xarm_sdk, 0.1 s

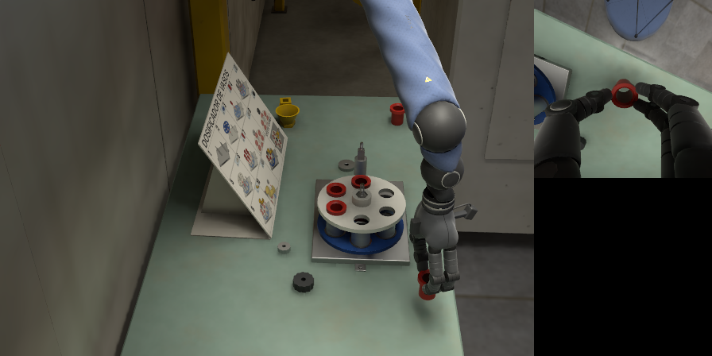R 469 106 919, 0 0 -100, -42 91 1, 35, tips 0 -29 175, 15 29 177, -15 28 177. Base. Camera 567 1258 2009, 15 -79 -60, -99 -17 -3
arm.set_servo_cartesian([468.7, 106.3, 918.9, 179.7, -0.1, -155.3])
arm.set_gripper_position(194)
arm.move_thumb(0.0, -28.9, 175.3)
arm.move_index(15.2, 28.7, 177.3)
arm.move_middle(-15.2, 28.3, 177.4)
base.move(0.0, 0.0, 0.0)

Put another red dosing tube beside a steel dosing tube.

arm.set_servo_cartesian([485.8, 60.3, 942.8, 179.7, -0.3, -159.4])
arm.set_gripper_position(113)
arm.move_thumb(0.0, -5.0, 166.8)
arm.move_index(15.2, 9.1, 171.5)
arm.move_middle(-15.2, 8.4, 171.4)
base.move(0.0, 0.1, 0.0)
